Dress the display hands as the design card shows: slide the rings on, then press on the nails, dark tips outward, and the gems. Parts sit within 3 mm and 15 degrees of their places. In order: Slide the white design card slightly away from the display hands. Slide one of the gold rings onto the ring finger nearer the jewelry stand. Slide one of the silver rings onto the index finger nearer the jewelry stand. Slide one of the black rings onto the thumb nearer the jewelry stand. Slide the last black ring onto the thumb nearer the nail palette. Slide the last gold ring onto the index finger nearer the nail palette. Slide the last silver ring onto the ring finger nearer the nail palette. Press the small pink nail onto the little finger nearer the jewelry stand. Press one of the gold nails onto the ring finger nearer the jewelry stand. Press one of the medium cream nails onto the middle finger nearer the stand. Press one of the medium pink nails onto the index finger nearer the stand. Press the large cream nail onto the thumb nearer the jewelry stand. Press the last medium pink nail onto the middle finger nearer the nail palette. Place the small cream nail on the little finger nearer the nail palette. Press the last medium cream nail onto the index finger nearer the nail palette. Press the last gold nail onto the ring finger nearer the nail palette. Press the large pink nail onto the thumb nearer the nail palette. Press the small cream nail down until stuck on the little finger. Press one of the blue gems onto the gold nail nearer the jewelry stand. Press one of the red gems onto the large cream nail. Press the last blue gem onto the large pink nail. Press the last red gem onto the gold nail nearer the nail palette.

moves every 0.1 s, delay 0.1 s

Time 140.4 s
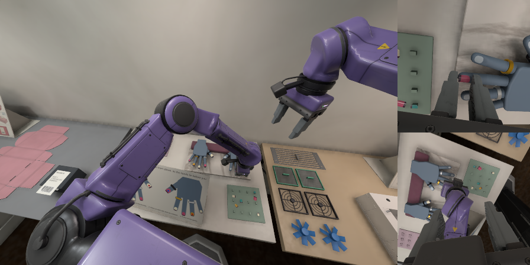C547 R565574323500600499537500407060e597527246 L549663331502599514515486598019e484554315

L500493499499500500500
L498493499496500500500
L496496498492500501500
L496499499489500502500
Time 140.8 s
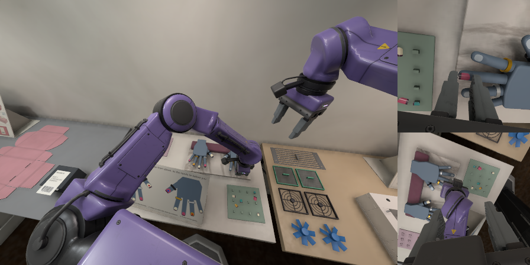C547 R565574323500600500537500407060e597527246 L549661331502599512515488598019e483553316

L498501499489500502481
L500502500
L500503500496500500500
L500503499
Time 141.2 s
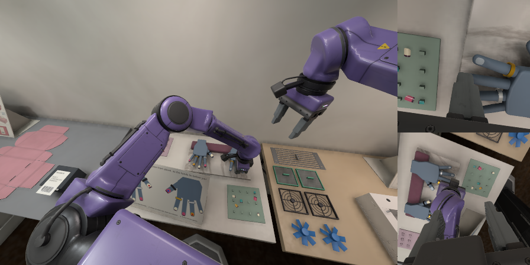C547 R565574323500600499537499407060e597527246 L548661331500600501516499599000e480558319

L500504499
L500506500
L500507500
L500506501
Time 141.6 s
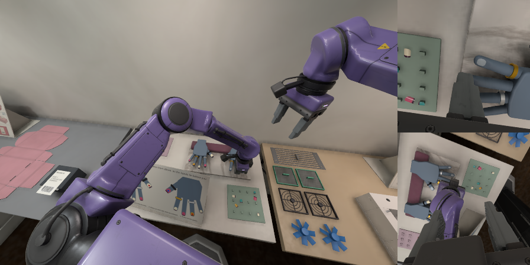C547 R565574323500600500537500407060e597527246 L548662331500600500516500599000e480559320

hold
hold
hold
hold
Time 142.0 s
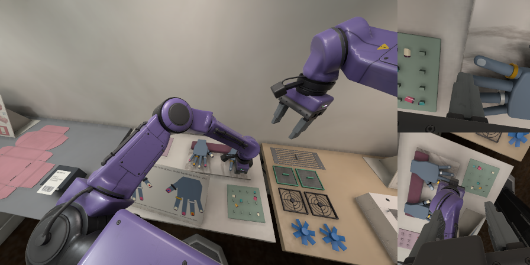C547 R565574323500600500537500407060e597527247 L549662331501600500516500599000e481559320

L500500501
L501494500
L505486495e500493498
L513480488e503491495
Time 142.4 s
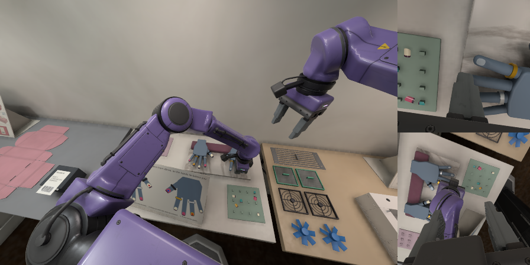C547 R565574323500600499537500407060e597527246 L548661331500600500516500599000e480559319

L527481471501499500500e518493486
L540485456501499500522e530497478
L544492441
L540498433500499500500e534504473
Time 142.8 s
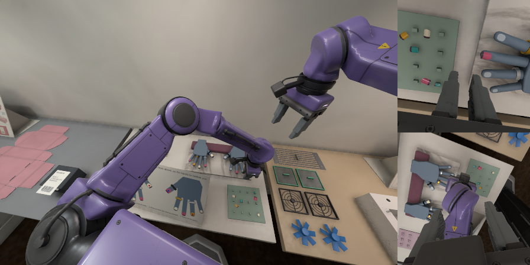C547 R565574323500600499537499407060e597527246 L558655320500600501515499599022e486556315

L527505428e525511481
L515512427499498500500e516521491
L505523436e511532498
L501533450e508540501
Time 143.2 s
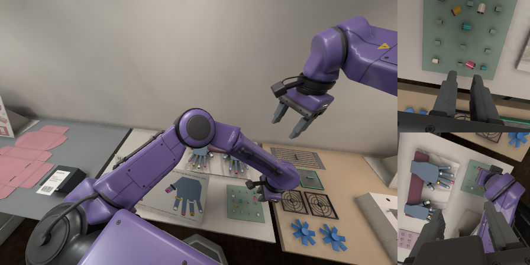C547 R565574323500600499537500407060e597527246 L567657296500600500513500599022e495559308

L500534469500499499500e504540503
L500528485e501536504
L500516496
hold
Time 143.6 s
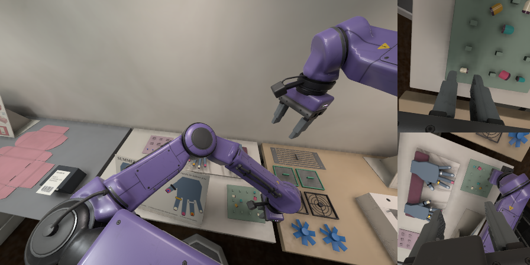C547 R565574323500600499537500407060e597527246 L567668285500600500512500599022e497572308

hold
hold
hold
L500504500
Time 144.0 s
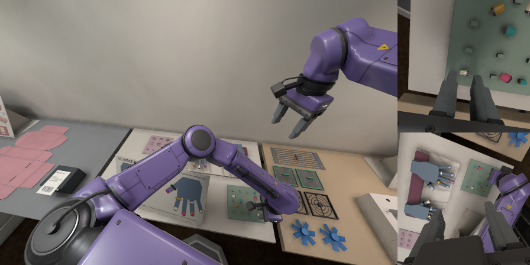C547 R565574323500600499537500407060e597527246 L567669285500600500512500599022e497575309

L500508499
L500511499e501511499
L500511499e500514500
L500509500e499514501
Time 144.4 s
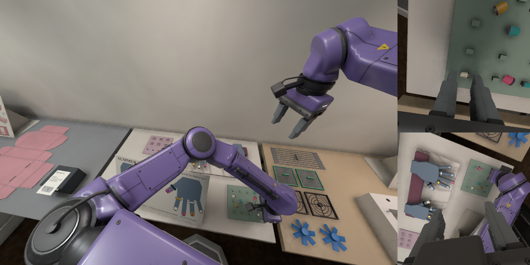C547 R565574323500600499537500407060e597526246 L567671285500600500512500599022e497576309

L500507500e497512502
L500504500
hold
hold
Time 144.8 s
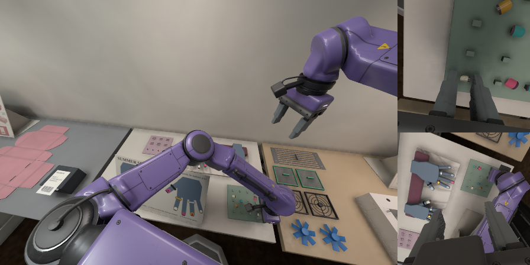C547 R565574323500600499537500407060e597527246 L567674285500600500512500599022e496581309

hold
L499500500500500501487
hold
hold
hold
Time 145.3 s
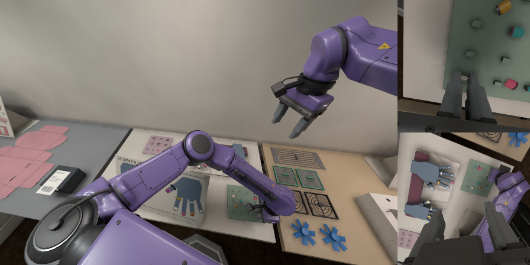C547 R565574323500600499537500407060e597527246 L567674285500600500512500599012e496581309

L500500500500500500497
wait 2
L500495500
L500490500
L500485500499504500500
L500484501499511500500
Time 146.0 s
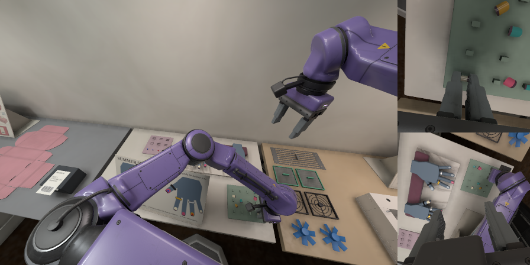C547 R565574323500600499537500407060e597527246 L567672285500600500512500599012e496580309

L500479503499523500500
L499474507498534500500e490497510
L499471513498541501500e488498511
L498473519498544501500e486501512
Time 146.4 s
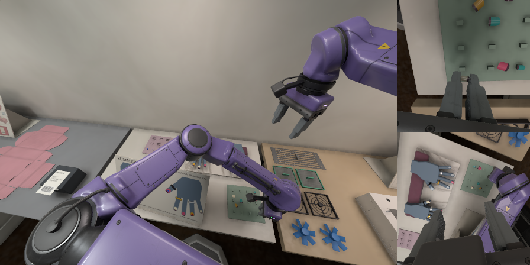C547 R565574323500600500537500407060e597527246 L567664287500600499540502592012e494577311

L497478524499544502500e490503509
L497482528499544502500
L497488530499544502500
L497491532499544502500
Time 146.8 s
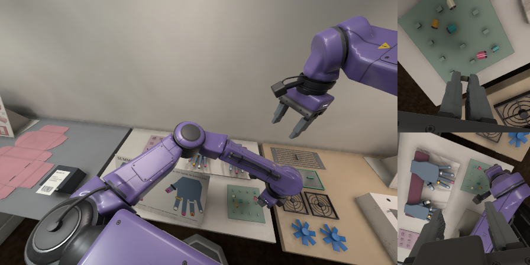C547 R565574323500600499537500407060e597526246 L566656295497600498580504559012e490577315

L496496533499544502500e492511505
L496498534499544502500e493513504
L497499534500544502500e494513503
L497500534500544502500e496511502
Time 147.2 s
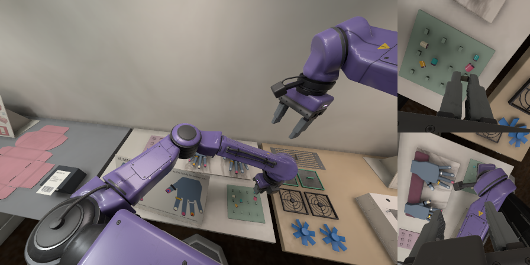C547 R565574323500600500537500407060e597527246 L565655306493600499599507511012e488581317

L497500534501544502500e498510501
L497499534501544502500e495508502
L496501534501544502500e495507502
L496501534502544502500e496509502
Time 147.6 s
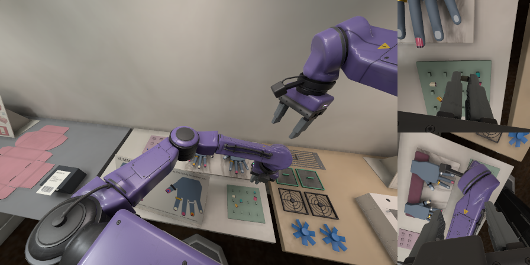C547 R565574323500600500537500407060e597526246 L564655318492600503591509459012e486584317

L497502534502544502500
L497503533502544501500
L497505531502544501500
L497506527502542501500e491511504
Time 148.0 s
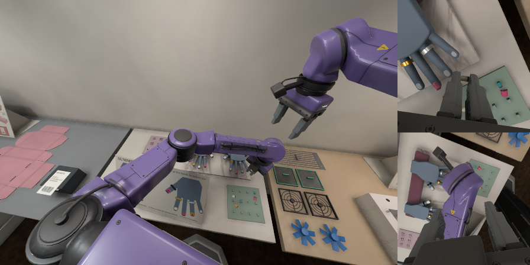C547 R565575323500600499537500407060e597527246 L563656330493599510558512420012e485588318

L498507519502534501500e492510503
L499507512501524500500
L500505505501513500500
hold
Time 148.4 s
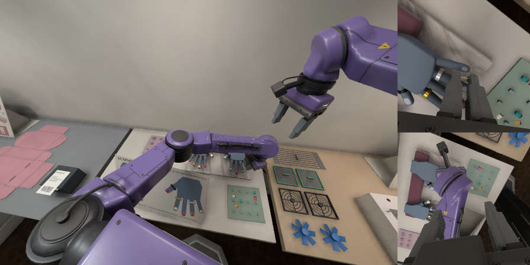C547 R565574323500600499537499407060e597526246 L562658336497599513523514404012e482590319

hold
hold
L502503500
L504507500
L505510500
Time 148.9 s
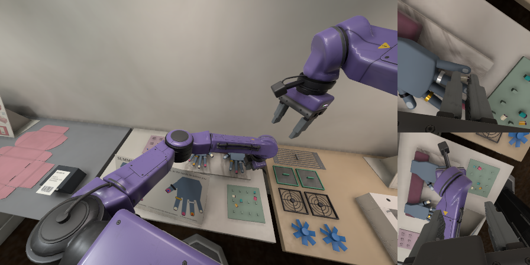C547 R565574323500600499537500407060e597526246 L562658337497599514521514403012e482590319

L504510500
L502508501
L501506501
L500503500
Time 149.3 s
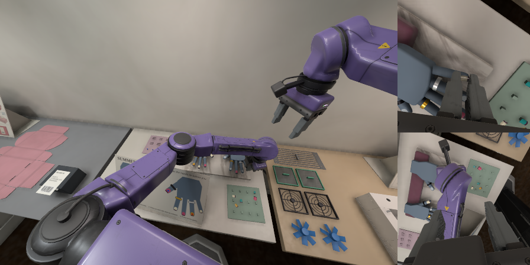C547 R565574323500600499537500407060e597527246 L564662337497599514521514403012e484592317

hold
hold
hold
L500500500500500499505
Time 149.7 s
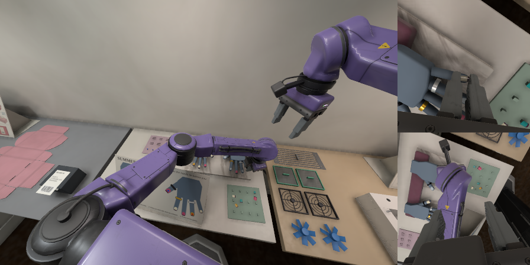C547 R565574323500600499537500407060e597527246 L564663337497599514521514403012e484592317

hold
hold
hold
L500499500
L500496500
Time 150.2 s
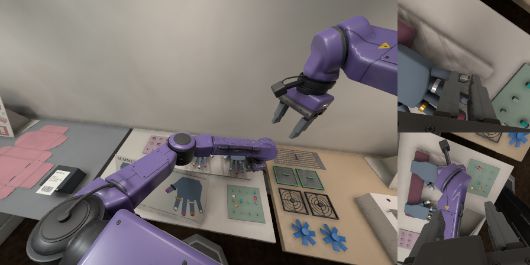C547 R565574323500600499537500407060e597527246 L564663337498599514521514403017e484592317

L500493500499500500500
L501493499495500499500
L502496498492500499500
L502499498489500498500
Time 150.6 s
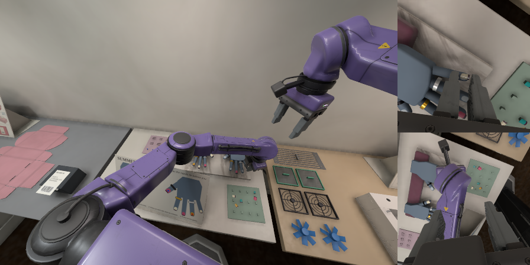C547 R565574323500600499537500407060e597527246 L564661337498599512521513403017e483591318

L501501499490500498483
L500502499493500498500
L500502500
L499503500499500500500
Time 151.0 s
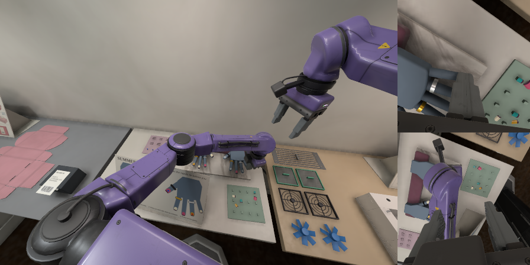C547 R565574323500600499537500407060e597527246 L565661336500600501521501402000e484592317

L500504500
L500506500
L500507500
L500506500
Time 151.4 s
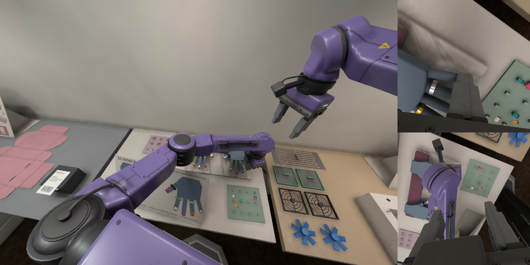C547 R565574323500600499537500407060e597527246 L565662336500600500521500402000e484593317

hold
hold
hold
hold
L500499500e499504499
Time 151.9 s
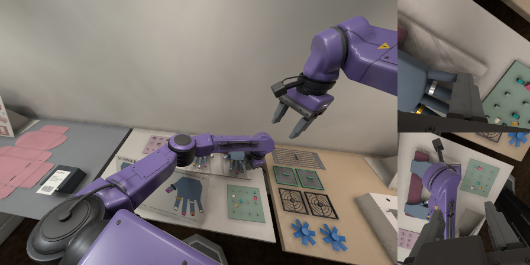C547 R565574323500600500537500407060e597527246 L565662337501600500521500402000e485593317

L499493500500499500500e498501502
L499490499500494500500
L498488498500486500500
L495488494500470500500
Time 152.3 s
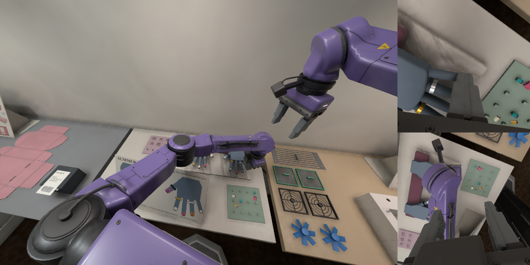C547 R565574323500600499537500407060e597527246 L564661336500600500523500403000e483593317

L492487490500456500525e489489510
L490488486500447500500e487489511
L488492484499444500500e485489511
L487494483499443500500e487488510
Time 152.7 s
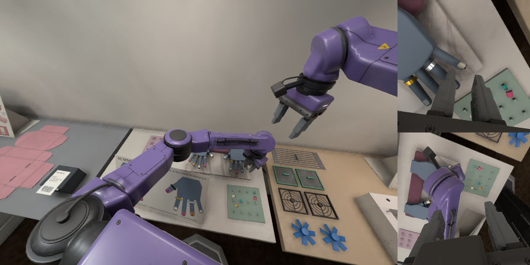C547 R565574323500600499537500407060e597527246 L562657334500600501562500422025e480590320

L486496482500443500500e486485510
L486496482500443500500e487486509
L486498481500443500500e490486507
L487499482499443500500e490485506
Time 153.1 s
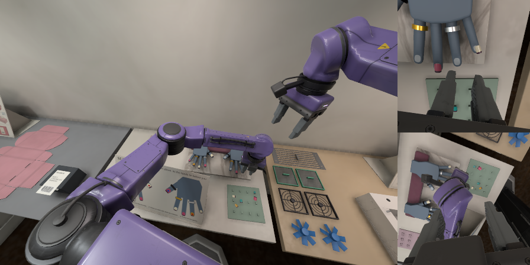C547 R565574323500600499537500407060e597527246 L558655327501600501598500478025e475585324

L487499482499443500500e492483505
L487501482499443500500e494482504
Re501498500 L486500482499442501500e494483503
L486502482500443501500e495484503
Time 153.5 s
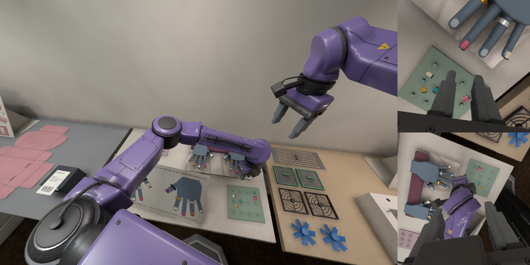C547 R565574323500600499537500407060e597527246 L553655321501600501590499544025e472580326

L486504482500443500500e495485502
L487505482500443500500e496482501
L488506483499443500500e498483500
L488509484499443500500e500485499
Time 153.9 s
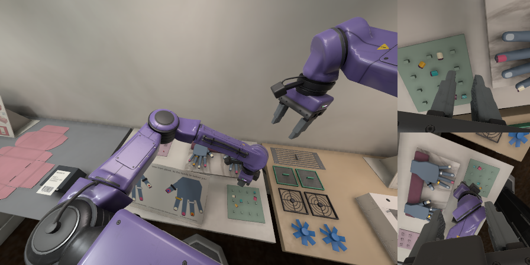C547 R565574323500600499537500407060e597527246 L549656315500600501541499591025e470574327

L489511485499443500500e503487498
L490514486500443500500e505489497
L491516488500443500500e508491496
L493519490500443500500e508494496
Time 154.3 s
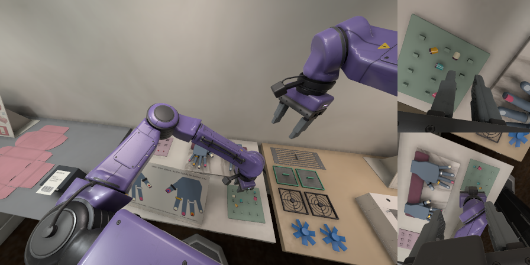C547 R565574323500600499537500407060e597527246 L545659310500600500475500597025e470569326

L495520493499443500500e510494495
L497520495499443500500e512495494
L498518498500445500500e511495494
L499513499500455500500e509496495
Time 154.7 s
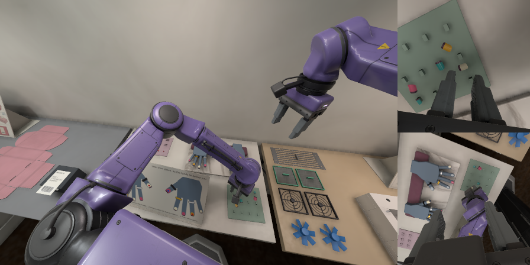C547 R565574323500600499537500407060e597527246 L543666307500600500419500559025e474567324

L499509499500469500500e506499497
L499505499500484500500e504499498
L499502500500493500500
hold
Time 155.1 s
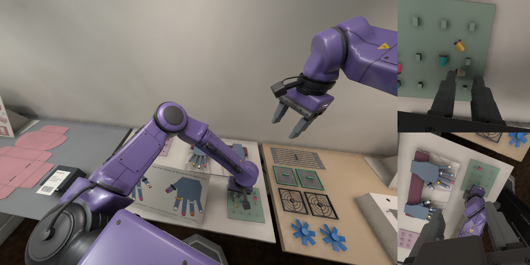C547 R565574323500600499537500407060e597527246 L542670306500600500402500519025e477566323

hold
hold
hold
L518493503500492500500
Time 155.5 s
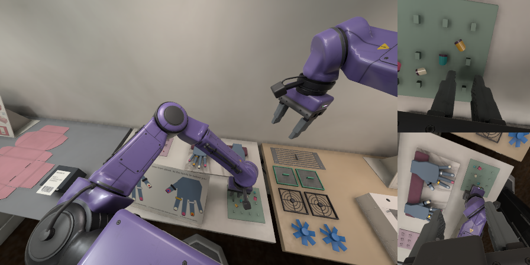C547 R565574323500600499537500407060e597527246 L542670306500600500402500517025e477566323

L535488507500483500475
L548492509501476500500e532509482
L546502508501475500500e531518482
L532507505500482500500e522515486
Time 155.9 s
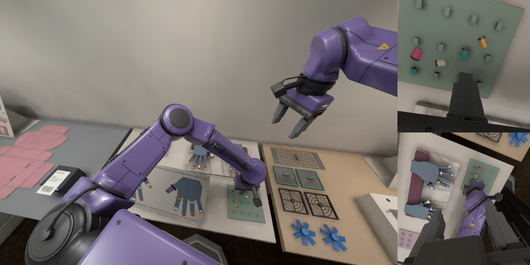C547 R565574323500600499537499407060e597527246 L552668308500600500400500502000e483566320

L516505503e512508492
Le502501498
hold
hold
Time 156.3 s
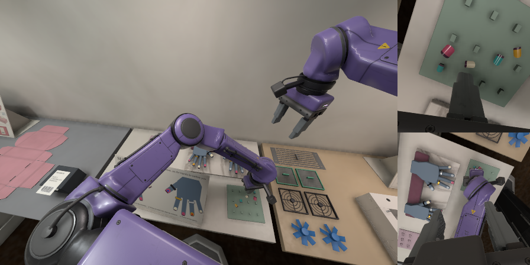C547 R565574323500600499537500407060e597527246 L559669310499600500401499486000e488570316

L499497494501498500500
L498496488501495500525
L498499485501493499500
L498506487500492499500
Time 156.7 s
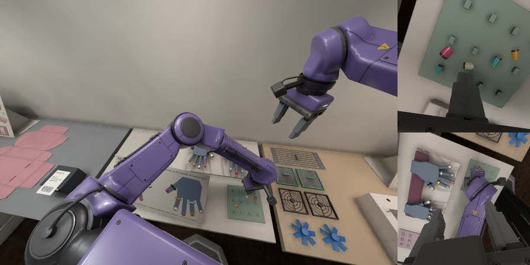C547 R565574323500600499537499407060e597527246 L559669308500600500401500484012e489569315

L499507491
L499505496500497500500
hold
hold
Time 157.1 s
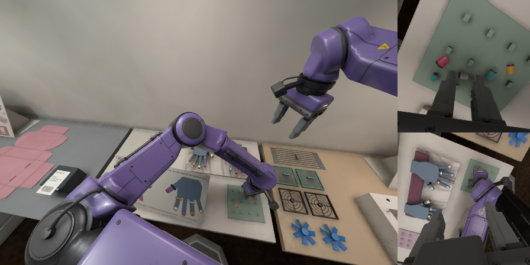C547 R565574323500600499537500407060e597527246 L559670305501600500403501477025e490568315

hold
L500503500
L501507499499500501500
L501510499
L501511499
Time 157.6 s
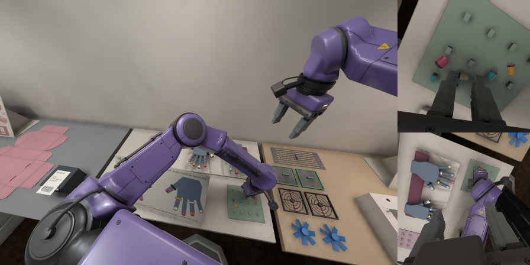C547 R565574323500600499537500407060e597527246 L559671305500600500403500477025e490569314

L500509500e500510501
L500507500e499507501
L500504500
L500502500
